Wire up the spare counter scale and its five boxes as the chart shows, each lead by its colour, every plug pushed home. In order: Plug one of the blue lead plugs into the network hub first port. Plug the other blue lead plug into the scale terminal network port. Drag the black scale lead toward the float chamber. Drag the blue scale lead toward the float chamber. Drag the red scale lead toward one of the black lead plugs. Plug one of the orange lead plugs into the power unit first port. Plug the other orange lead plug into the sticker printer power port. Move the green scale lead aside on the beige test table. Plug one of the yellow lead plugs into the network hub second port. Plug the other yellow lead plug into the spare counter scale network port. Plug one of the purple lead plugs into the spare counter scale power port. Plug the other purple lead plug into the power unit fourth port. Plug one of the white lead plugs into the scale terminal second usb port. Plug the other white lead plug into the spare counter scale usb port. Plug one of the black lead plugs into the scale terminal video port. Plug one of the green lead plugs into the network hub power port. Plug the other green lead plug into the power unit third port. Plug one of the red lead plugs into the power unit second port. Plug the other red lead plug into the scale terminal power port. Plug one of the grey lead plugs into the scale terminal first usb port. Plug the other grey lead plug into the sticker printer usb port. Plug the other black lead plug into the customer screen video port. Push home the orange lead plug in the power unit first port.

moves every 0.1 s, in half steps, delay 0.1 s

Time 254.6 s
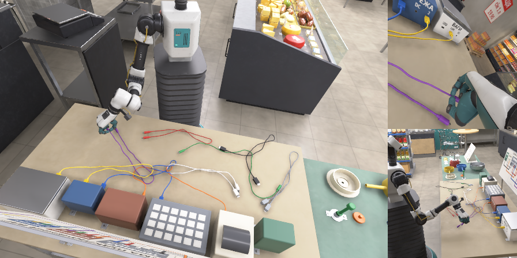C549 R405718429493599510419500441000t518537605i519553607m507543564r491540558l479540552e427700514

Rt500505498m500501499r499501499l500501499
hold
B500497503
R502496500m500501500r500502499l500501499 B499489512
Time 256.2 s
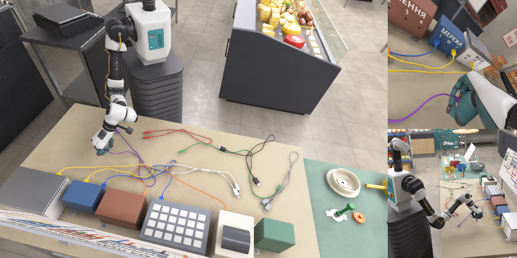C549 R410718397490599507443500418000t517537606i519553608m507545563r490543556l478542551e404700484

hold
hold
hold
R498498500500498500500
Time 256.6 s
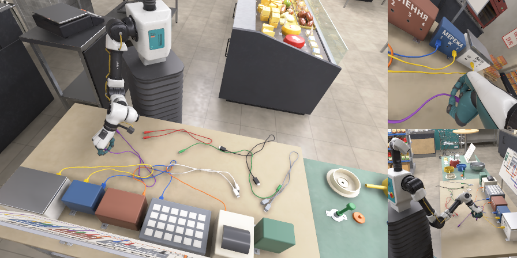C549 R411718397490599507443500418000t517537606i519553608m507545563r490543556l478542551e404700484

R498498500502490500500
R498496502502480498500
R494496501504470499500
R488496500504464501500
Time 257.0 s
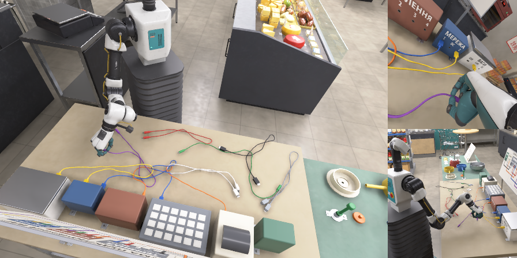C549 R409718397489599507454502411000t517537606i519553608m507545563r490543556l478542551e399699485

R480494497504462501500
R474496496506460501500
R469494494506460501500
R465496491506460501500
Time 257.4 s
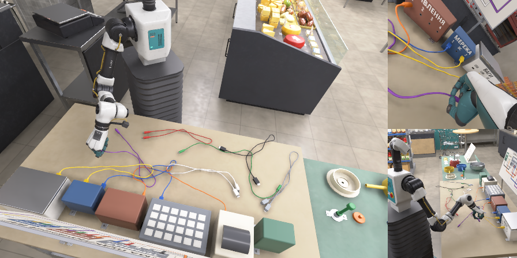C549 R404718396486599508481505402000t517537606i519553608m507545563r490543556l478542551e383694485

R461494490506462501500
R455496490506462501500
R453496489504460501500
R449496487504460503500
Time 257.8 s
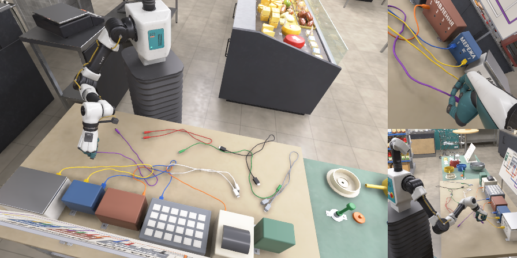C549 R396717393483598508505509401000t517537606i519553608m507545563r490543556l478542551e367684484

R447496487504460503500
R448496485504460503500
R446496484504460503500
R446496482503460505500
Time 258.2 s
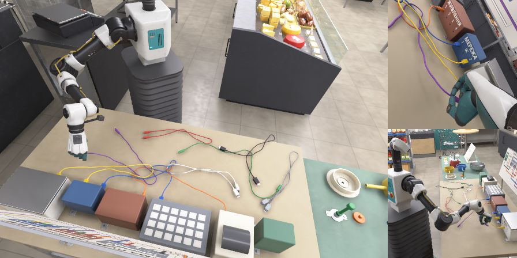C549 R385717390479598505533512407000t517537606i519553608m507545563r490543556l478542551e350662482

R446496482503460505500
R446498482503460505500
R446498480503460505500
R450498481501460504500
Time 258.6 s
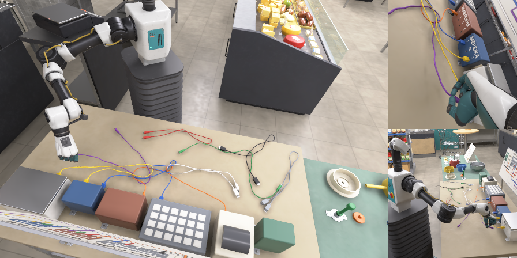C549 R372718386474597501561517422000t517537606i519553608m507545563r490543556l478542551e345644477

R452500481501460504500
R454500481501460506500
R462500483501460506500
R466500483501458506500
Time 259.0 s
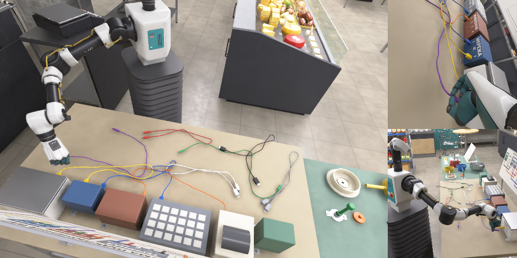C549 R362718381472596494579520442000t517537606i519553608m507545563r490543556l478542551e349652474

R470502482501458508500
R475504480499460508500
R480504481499462506500
R488504484499466506500
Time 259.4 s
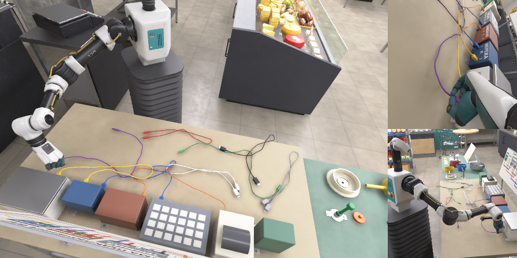C549 R356720377471595487590523464000t517537606i519553608m507545563r490543556l478542551e356658469

R495502489499474506500
R499500494499482504500
R500496500500490502500
R500496502
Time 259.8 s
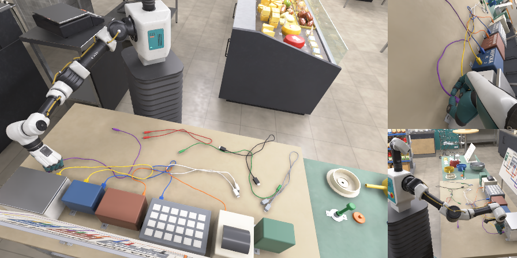C549 R355721374471594482595525480000t517537606i519553608m507545563r490543556l478542551e364661462

hold
hold
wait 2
R501494506
hold
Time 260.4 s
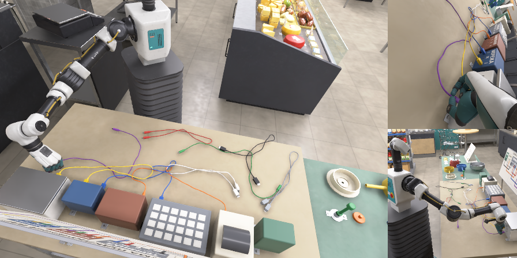C549 R355721374471594481595526481000t517537606i519553608m507545563r490543556l478542551e365661461

R501494504
hold
hold
hold
R505494497
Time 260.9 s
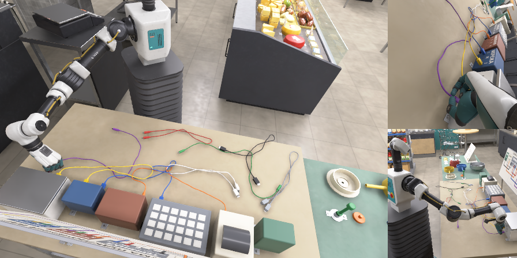C549 R355721374471594481595526481000t517537606i519553608m507545563r490543556l478542551e365661461

R506494489
R506494489
R501494492
R501494496
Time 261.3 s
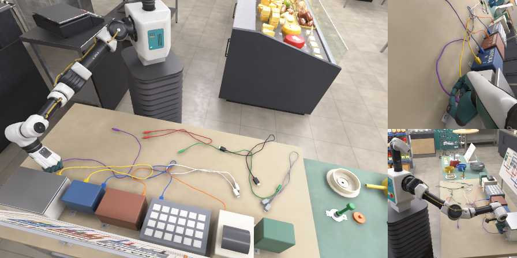C549 R355720371471594481595526481000t517537606i519553608m507545563r490543556l478542551e370661457

R500494498498500502500
R498492498489498505500
R498488498479496505500
R498486498473494504500
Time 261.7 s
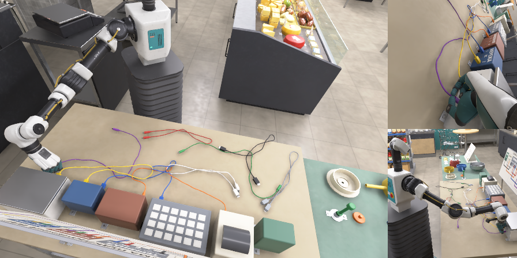C549 R355720370470593479595526481000t518537606i519553608m507545563r490543556l478542551e369661458

R500486498475492505500
R502488498483494504500
R505490497492498501500
hold
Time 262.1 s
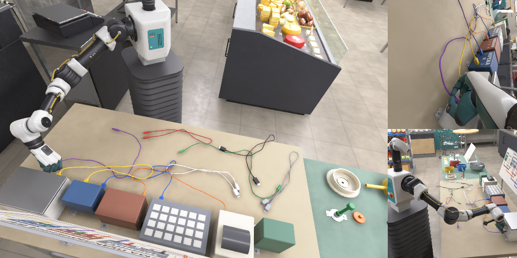C549 R355719369468588464595526481000t518537605i519553608m507545563r490543556l478542551e359660467

R502494498
hold
hold
R499494496492498501500t500507497i501493496l500500501
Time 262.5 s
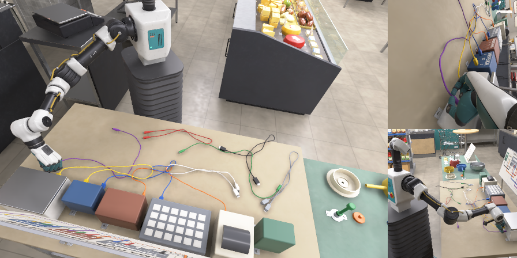C549 R355719369468588463595526481000t518537605i519553608m507545563r490543556l478542551e359660467

R499492492486496502500t500511495i502489493
R497490490t501512494i503488492
R498490488
R496492485498500502500
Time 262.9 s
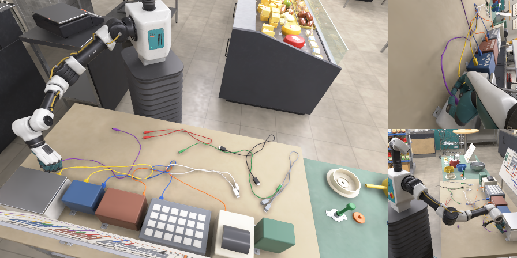C549 R355718369469585458595526481000t519538605i520553608m507545563r490543556l478542551e357659469

R494490483l501500500
R496490483
hold
hold
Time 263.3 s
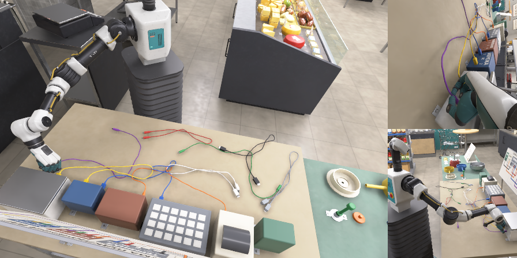C549 R355719368469585458595526481000t518538605i519553607m507545563r490543556l478542551e359660467

hold
R502492500
R507494511
R506494513
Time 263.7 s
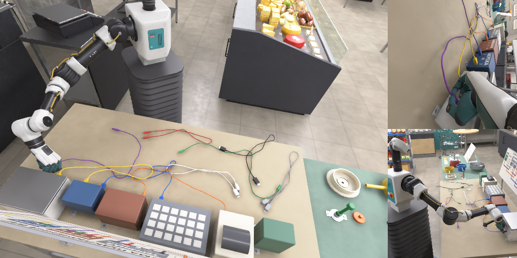C549 R355719368468584457595526481000t518538605i519553608m507545563r490543556l478542551e356659469

hold
hold
R503494505
Rt501508496i502493495m500500502r500499502l500499501
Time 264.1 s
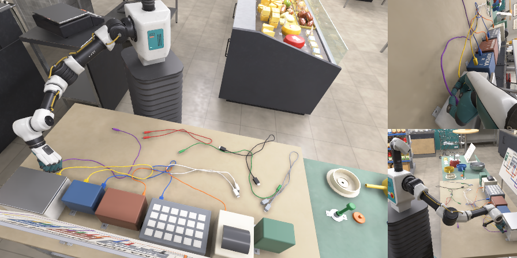C549 R355719368468585457595526481000t518538605i519553608m507545563r490543556l478542551e355658470

R501492504500506500500t501500500i500502498m500499503r500499504l500499503
R503488507500512498500t500494502i499508500m499497509r500498508l501498504
R507482509501520496500t500493503i499509500m499499509r500499505l501498506
R509476509501528494500t499494501i498507501
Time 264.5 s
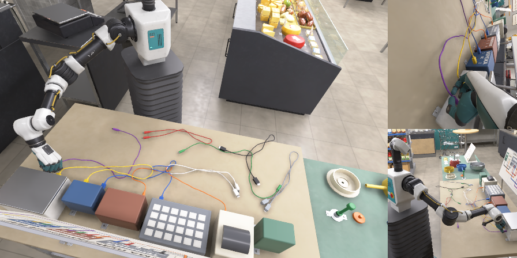C549 R355718369466585460594525475001t518535607i519558607m506543569r490541562l479540555e355658470

R515474506499534494500t500498499i499502500m500500502r500500502l500499504
R522472505499538494500m500500501l500500502
R530472504499540492500m500500501r500500502l500500501
R534472505499540492500
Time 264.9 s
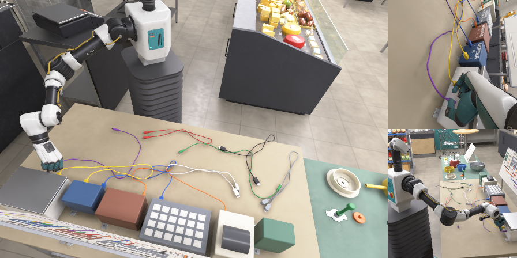C549 R359712370461587470584520450007t518531606i518562608m506543574r490541565l479539559e350654474

R539474508499538492500r500499501
R543474510497538492500
R547476513497540493500
R548478517497540493500
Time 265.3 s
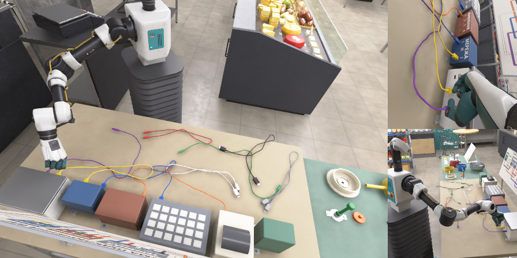C549 R367708371459589480568515428007t518531606i518562608m506543574r490540566l479539559e351656475

R551478523497540493500
R552478532495540493500
R553480540495540493500
R554484550495540493500
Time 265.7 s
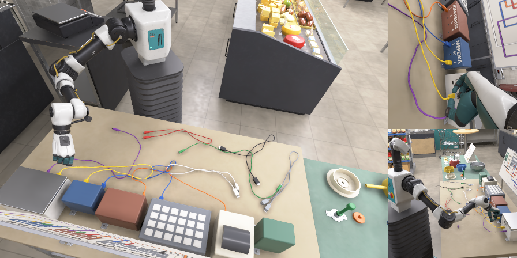C549 R376704376458590488549510413007t518531606i518562608m506543574r490540566l479539559e352660476

R556484560495538493500
R554486572495538495500
R553488584497538495500
R551490596497538495500
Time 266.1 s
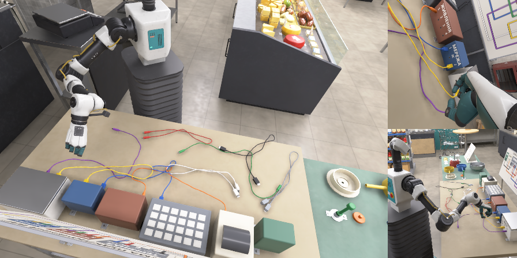C549 R389702392461592496520504402007t518531606i518562608m506543574r490540566l479539559e356671481

R546492601496536497500
R542496605496532497500
R533498594496526499500
R526498576498520500500
